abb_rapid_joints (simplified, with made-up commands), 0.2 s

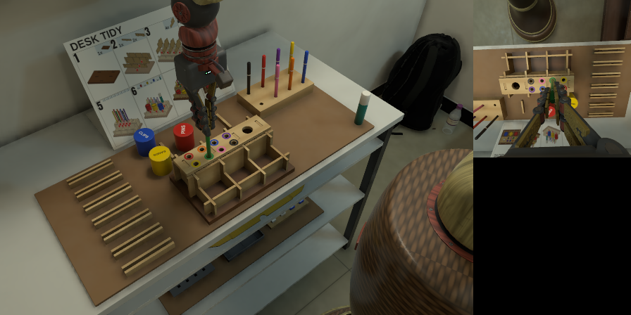R joints 2 16 33 92 0 38 20, 585 -16 989, 0 0 -100, 36 93 -1, 7. Torso joints 309. Base. Camera 182 521 1604, 35 -58 -74, -86 -51 -1
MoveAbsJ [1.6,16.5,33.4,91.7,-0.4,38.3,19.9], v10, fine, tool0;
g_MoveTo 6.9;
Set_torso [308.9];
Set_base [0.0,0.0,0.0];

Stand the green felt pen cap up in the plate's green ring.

MoveAbsJ [1.6,16.7,33.6,91.7,-0.4,38.0,20.0], v20, fine, tool0;
g_MoveTo 0.0;
Set_base [0.0,0.1,0.0];
